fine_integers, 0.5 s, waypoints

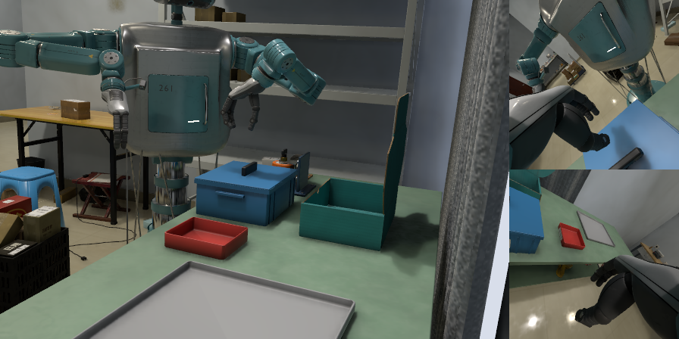R 422 -202 983, 0 0 -100, 100 0 0, 60, tips 15 9 124, 21 84 125, 4 84 125. L 437 129 1032, 1 -1 -100, 63 78 0, 40, tips 15 -19 125, 21 -74 125, 4 -74 125. Base. Camera 1769 -268 1229, -92 31 -23, 30 95 5
42188,-20197,98254,22186,22209,20,5976,1517,936,12450,2142,8412,12517,417,8411,12546,43711,12889,103217,10384,29469,-91,3992,1519,-1933,12452,2135,-7431,12514,360,-7419,12516,0,0,0

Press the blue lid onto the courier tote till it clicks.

done
